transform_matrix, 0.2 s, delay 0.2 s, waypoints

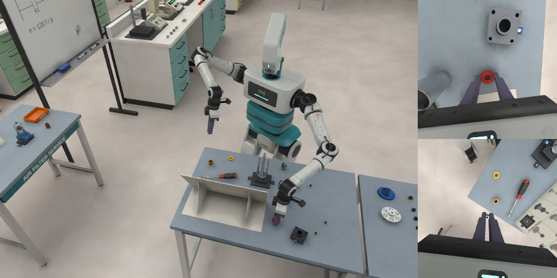R 448 -123 228, 11 -8 -99, 57 82 0, 9. L 541 438 20, 3 -7 -100, 90 43 0, 40. Base. Camera 1392 861 1348, -52 -55 -65, -71 71 -3
right matrix: -0.814 0.569 0.113 0.448 0.564 0.822 -0.080 -0.123 -0.139 -0.001 -0.990 0.228; gripper: 0.009
left matrix: -0.433 0.901 0.029 0.541 0.898 0.434 -0.069 0.438 -0.074 -0.004 -0.997 0.020; gripper: 0.040
base: 0.000 0.000 0.000

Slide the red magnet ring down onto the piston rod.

right matrix: -0.820 0.561 0.118 0.448 0.556 0.828 -0.074 -0.124 -0.139 0.005 -0.990 0.229; gripper: 0.000
left matrix: -0.262 0.965 0.025 0.506 0.963 0.263 -0.064 0.445 -0.068 0.007 -0.998 0.090; gripper: 0.001
